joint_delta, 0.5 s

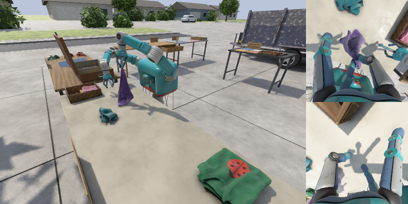R joints 110 57 -95 99 -63 65 58, 488 -138 87, 1 24 -97, -100 2 -1, 34, tips 0 -24 123, 92 0 112, 0 23 123, -97 0 108. L joints 130 48 -76 82 -61 105 45, 441 104 333, 14 0 -99, 92 -37 13, 0, tips 0 7 124, 76 0 122, 0 -6 127, -75 0 122. Torso joints 299. Base. Camera 892 1174 640, -50 -72 -49, -82 58 -1

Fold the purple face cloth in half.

R501500500500500500500499t500500500i504500496m500500500r500500500 L559483455430525509473500t500481488i500500500m500530479r499500499 B500500500
